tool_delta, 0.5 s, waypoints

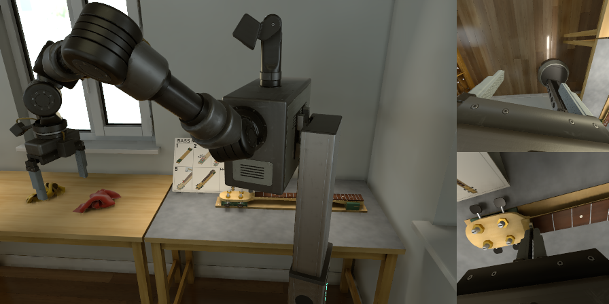R 111 792 1468, 0 100 0, 99 0 -12, 5. L -402 359 705, 0 100 0, 39 0 92, 110. Base. Camera 1692, -1 38 93, 100 2 0

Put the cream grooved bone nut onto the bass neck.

R500502509500500498495 L501500500 B500500500
